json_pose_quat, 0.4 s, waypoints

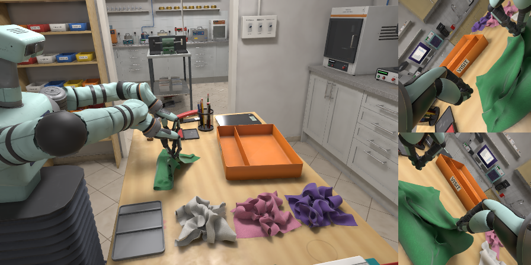R 556 -77 1010, 8 0 -100, 98 18 8, 0, tips 11 36 105, 18 39 105, 3 42 107. L 561 89 1009, 7 0 -100, -98 17 -7, 0, tips 10 -37 102, 19 -40 105, 3 -42 105. Base. Camera 555 -868 1448, 11 90 -41, 99 -13 -3
{"right": {"position": [0.556, -0.077, 1.010], "rotation": [0.030, 0.641, 0.766, 0.024], "gripper": 0.000, "thumb": [0.011, 0.036, 0.105], "index": [0.018, 0.039, 0.105], "middle": [0.003, 0.042, 0.107]}, "left": {"position": [0.561, 0.089, 1.009], "rotation": [0.026, -0.643, 0.765, -0.022], "gripper": 0.000, "thumb": [0.010, -0.037, 0.102], "index": [0.019, -0.040, 0.105], "middle": [0.003, -0.042, 0.105]}, "base": [0.000, 0.000, 0.000]}

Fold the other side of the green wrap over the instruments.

{"right": {"position": [0.533, -0.077, 1.015], "rotation": [0.034, 0.641, 0.766, 0.024], "thumb": [0.016, 0.060, 0.094], "index": [0.015, 0.025, 0.098], "middle": [0.005, 0.031, 0.101]}, "left": {"position": [0.539, 0.090, 1.015], "rotation": [0.031, -0.643, 0.765, -0.026], "thumb": [0.011, -0.039, 0.102], "index": [0.020, -0.042, 0.106], "middle": [0.003, -0.041, 0.105]}}
